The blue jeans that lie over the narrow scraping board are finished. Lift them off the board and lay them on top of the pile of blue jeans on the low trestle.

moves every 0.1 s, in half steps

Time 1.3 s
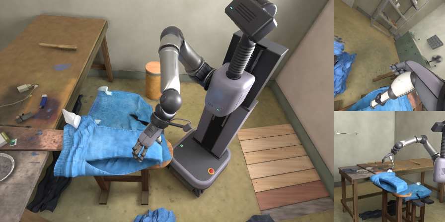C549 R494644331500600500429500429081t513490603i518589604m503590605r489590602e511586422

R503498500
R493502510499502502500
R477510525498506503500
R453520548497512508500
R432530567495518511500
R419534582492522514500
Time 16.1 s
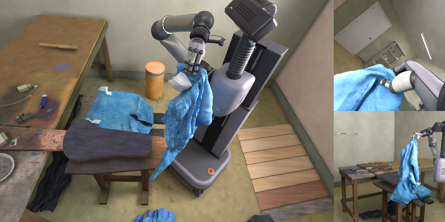C549 R526588377482582446475443422000t518531604i519542606m503537605r490538602e499603471

R453464565488522503500e497536535
R473478537
R488488516497506500500
hold
hold
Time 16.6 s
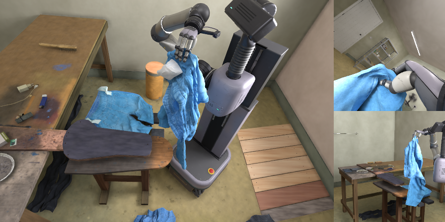C549 R519584385476579443469438428000t518531604i519542606m503537605r490538602e499608475

hold
hold
hold
R502500497
R502500494
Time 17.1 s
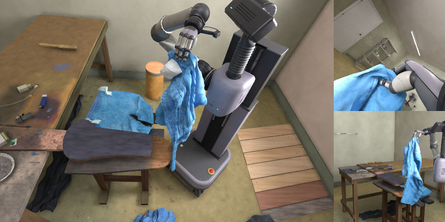C549 R519583385476579443469438428000t518531604i519542606m503537605r490538602e499608475

hold
R502500497
hold
hold
hold
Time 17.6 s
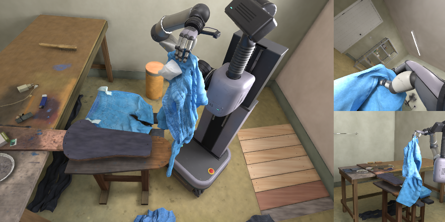C549 R519584385476579444469438428000t518531604i519542606m503537605r490538602e499608475

R501498498
hold
hold
hold
R500498500500502500500
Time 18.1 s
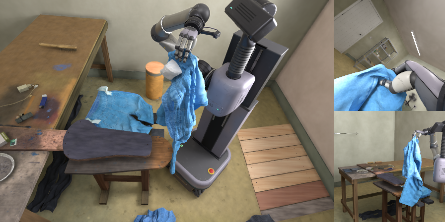C549 R519584385476579443469438428000t518531604i519542606m503537605r490538602e499608475

R489498512498510499500
R473498527498518499500
R454498546497530498500e498522516
R438500561497540498500e497528518
R430500570495546496500
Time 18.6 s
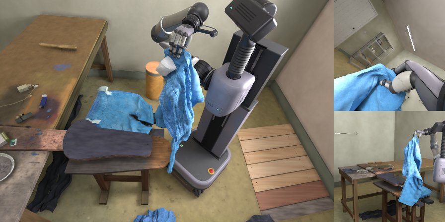C549 R513584391469578446459438434000t518531604i519542606m503537605r490538602e499610477

R427500573495548496500
R426498575496550495500
R426498575498550496500
R424498574498550496500
R424498574497550498500
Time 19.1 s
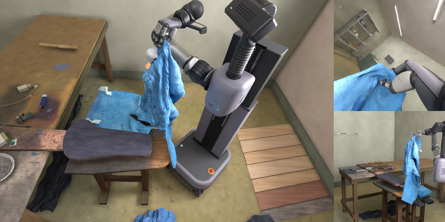C549 R497584406455578457438438453000t517531604i519542606m503537605r490538602e500615482

R425500576495550496500
R424500578495550496500
R422502584496550495500
R420504590495550494500
R420508600495548494500
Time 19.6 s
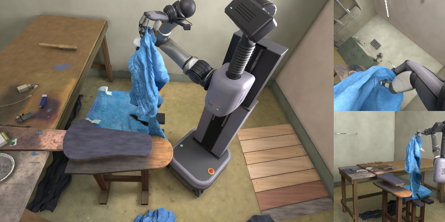C549 R481584423445578472424439479000t517531604i519542606m503537605r490538602e500621485

R420512607493546493500
R425522614493540493500
R430532614493536490500
R437554607492530487500
R444576598492526487500e524584535
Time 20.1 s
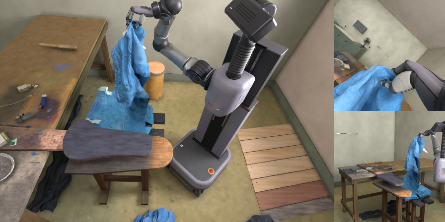C549 R465589446444581483418443503000t517531604i519542606m503537605r490538602e502632490

R451598581492520484500e536594539
R459614564492516484500
R466626550493512483500
R470632538493510483500
R473636530495508484500
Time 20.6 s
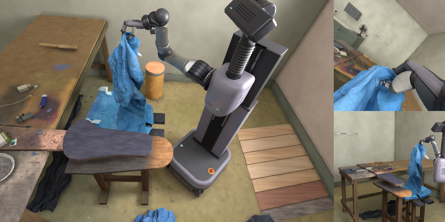C549 R457612459451586484413454516000t517531604i519542606m503537605r490538602e510651497

R475638524495508484500
R476638522495508484500
R476638522493506483500
R475636524495506484500
R474636523495506486500e568564498
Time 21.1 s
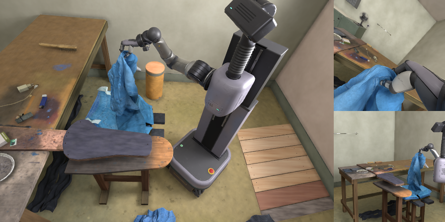C549 R452640464461590483409465522000t517531604i519542606m503537605r490538602e524667500

R472632522495506489500e566558494
R471630523497506490500e560550492
R469626522497504493500e556544491
R469624522498504496500e552536493
R466620520e551512505
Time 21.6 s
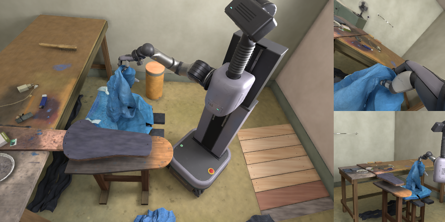C549 R445666469466592482408471526000t517531604i519542606m503537605r490538602e537677499

R466616520e548484520
R466614520500502503500e539460531
R466612520e526448536
R464612519501502506500e508444533
R464610519e492450524
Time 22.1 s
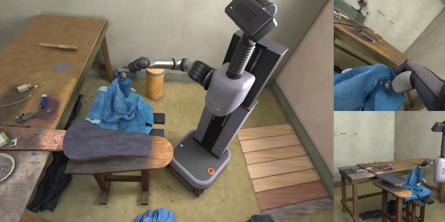C549 R438689473465592482409470527000t517531604i519542606m503537605r490538602e543671504

R464612519501500506500e486476509
R464610519501500506500e477506494
R464612519e475530480
R463610517501502506500
R463610517
